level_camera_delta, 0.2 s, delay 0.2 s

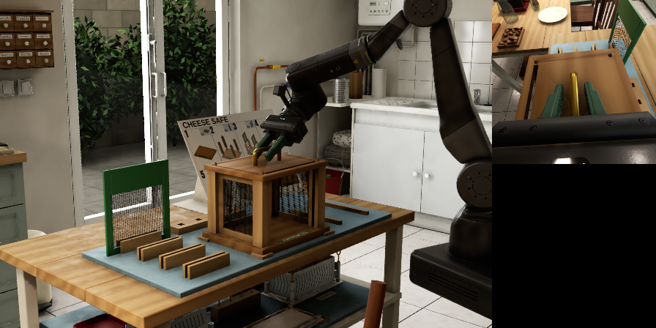R 42 307 1603, -56 57 -60, -73 0 69, 32. Base. Camera 535, 0 20 98, 100 0 0

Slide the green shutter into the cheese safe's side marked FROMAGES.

R507473508 B500500500
